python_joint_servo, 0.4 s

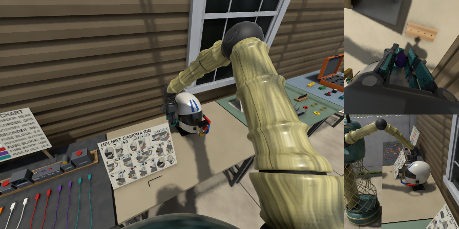R joints 118 16 23 85 -42 -44 110, 850 -200 1025, 1 -1 -100, 98 18 1, 25. Torso joints 827. Base. Head -15 40. Camera 133 -22 1685, 74 -20 -64, -26 -97 0
arm.servo_j([2.065, 0.281, 0.395, 1.485, -0.740, -0.763, 1.921])
arm.gripper.move(0.025)
torso.move(0.827)
base.move(0.000, 0.000, 0.000)
head.move(-0.258, 0.699)

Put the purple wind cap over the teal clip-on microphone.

arm.servo_j([2.059, 0.277, 0.392, 1.485, -0.741, -0.753, 1.923])
arm.gripper.move(0.000)
